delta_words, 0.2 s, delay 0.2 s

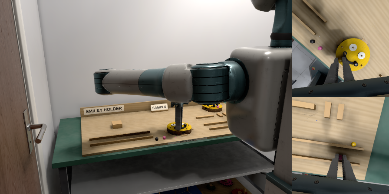R 526 483 1197, 0 100 0, 96 0 27, 13. L 153 461 1074, 0 100 0, 38 0 93, 14. Base. Camera 1334, 0 28 96, 100 1 0

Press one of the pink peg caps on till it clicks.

R left 1 away 1 close 13 L left 1 down 3 away 1 tipaway 0 open 15 B500500500
